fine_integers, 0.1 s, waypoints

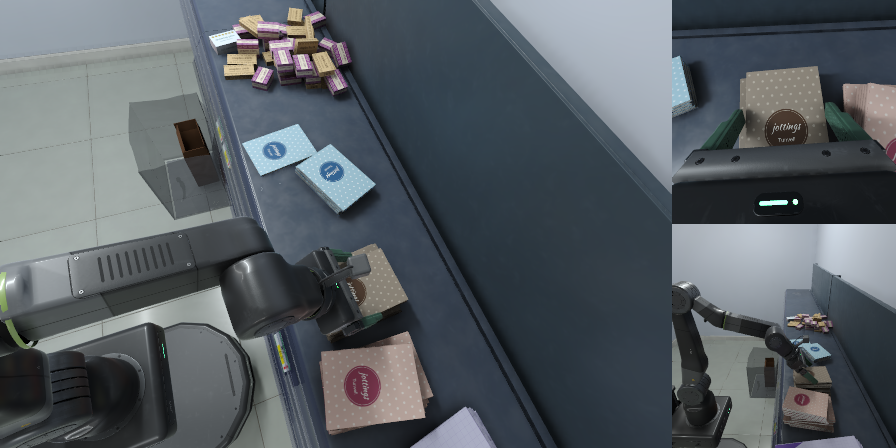R 600 -19 83, 68 4 -73, 7 -100 0, 104. Camera 461 -122 603, 25 39 -89, 93 -35 11
60004,-1918,8347,-29025,-1025,-11383,10432

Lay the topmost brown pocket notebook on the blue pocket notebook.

59956,-1351,9265,-29020,-1024,-11401,10100
